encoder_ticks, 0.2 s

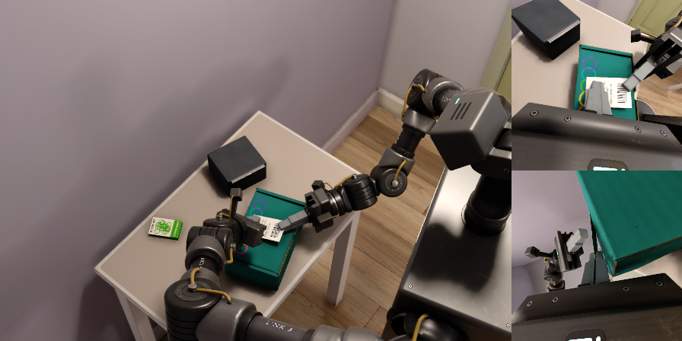R joints 35 47 -107 103 44 4 -40, 443 -135 97, 65 75 -11, -15 -1 -99, 0. L joints 78 6 -117 78 -17 11 -107, 509 -112 113, -6 -71 -70, -100 5 4, 0. Torso joints 783. Base. Camera 125 661 1558, 25 -51 -82, -90 -43 -1
2446,2578,835,3217,2552,2094,1591,0,2936,2120,712,2940,1853,2172,835,0,783,0,0,2048

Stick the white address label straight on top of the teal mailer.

2446,2578,835,3217,2551,2094,1591,3,2917,2110,706,2915,1860,2174,824,0,783,0,0,2048
